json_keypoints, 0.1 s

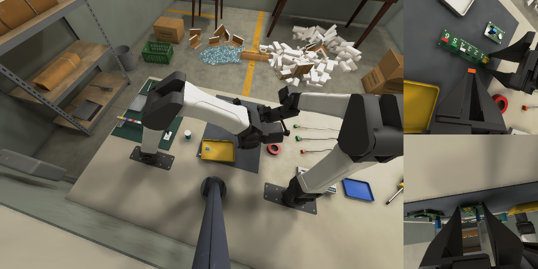R 348 -128 835, -5 70 -71, -100 -7 0, 39. L 289 -63 909, 54 -8 -84, 31 -91 28, 11. Camera -97 19 1448, 47 14 -87, 28 -96 0
{"right": {"points": [353.8, -212.0, 920.6, 376.9, -125.9, 835.1, 318.3, -130.1, 835.2]}, "left": {"points": [224.1, -53.7, 1009.0, 293.9, -77.0, 912.9, 284.5, -49.0, 904.3]}}

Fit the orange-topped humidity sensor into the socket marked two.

{"right": {"points": [353.8, -212.1, 920.5, 371.9, -126.2, 835.1, 323.3, -129.8, 835.2]}, "left": {"points": [229.9, -69.2, 1001.6, 301.8, -81.0, 905.7, 297.9, -60.8, 902.5]}}
